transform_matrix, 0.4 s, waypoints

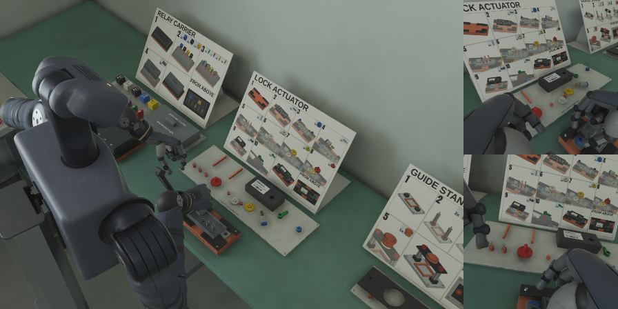R 371 123 60, 10 42 -90, 99 -9 7, 13, tips 16 27 124, 15 65 125, 7 44 65, -10 42 57, -22 41 52. L 364 219 123, -10 -58 -81, -98 18 0, 14, tips 15 -26 125, 16 -67 125, 6 -44 74, -10 -40 66, -22 -39 60. Camera -113 -804 1388, 38 56 -73, 82 -57 -1
right matrix: 0.052 0.994 0.097 0.371 0.904 -0.088 0.419 0.123 0.425 0.066 -0.903 0.060; gripper: 0.013; thumb: 0.016 0.027 0.124; index: 0.015 0.065 0.125; middle: 0.007 0.044 0.065; ring: -0.010 0.042 0.057; little: -0.022 0.041 0.052
left matrix: -0.141 -0.985 -0.104 0.364 -0.796 0.175 -0.579 0.219 0.588 0.001 -0.809 0.123; gripper: 0.014; thumb: 0.015 -0.026 0.125; index: 0.016 -0.067 0.125; middle: 0.006 -0.044 0.074; ring: -0.010 -0.040 0.066; little: -0.022 -0.039 0.060

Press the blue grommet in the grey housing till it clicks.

right matrix: 0.048 0.993 0.104 0.383 0.891 -0.090 0.445 0.123 0.451 0.071 -0.889 0.051; gripper: 0.012; thumb: 0.015 0.027 0.124; index: 0.015 0.065 0.126; middle: 0.007 0.043 0.072; ring: -0.010 0.041 0.062; little: -0.021 0.040 0.057
left matrix: -0.141 -0.984 -0.104 0.365 -0.796 0.176 -0.579 0.219 0.588 0.001 -0.809 0.123; thumb: 0.015 -0.026 0.124; index: 0.015 -0.067 0.125
